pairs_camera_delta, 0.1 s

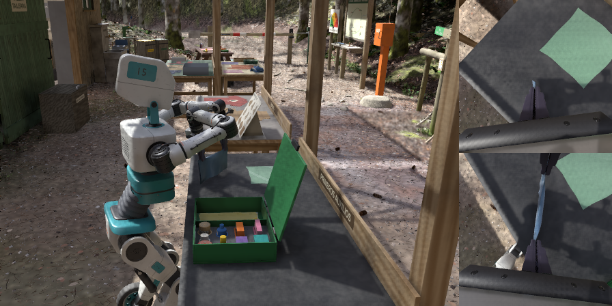R -144 28 2208, 12 86 49, 81 20 -55, 2. L -26 -27 2364, 12 86 49, 81 20 -55, 2. Base. Camera 903, 1 -94 -33

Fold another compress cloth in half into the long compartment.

R: position x=-13 y=+0 z=-1 rotation rx=-0.1 ry=+5.6 rz=+2.0 grip=-1 | L: position x=+4 y=+5 z=-14 rotation rx=-0.1 ry=+6.0 rz=+2.1 grip=-1 | base forward=+0 left=+0 turn_left=+0.0
